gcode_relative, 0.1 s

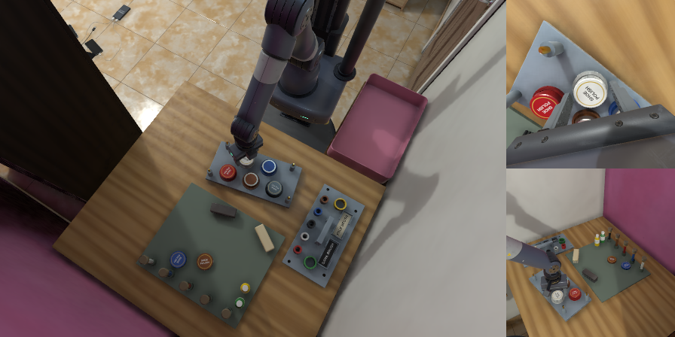R 441 -36 49, 0 1 -100, -87 49 0, 65. Base. Camera 824 168 1116, -31 -14 -94, -44 90 1

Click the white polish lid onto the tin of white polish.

G91 G1 X-0.1 Y0.1 Z1.7
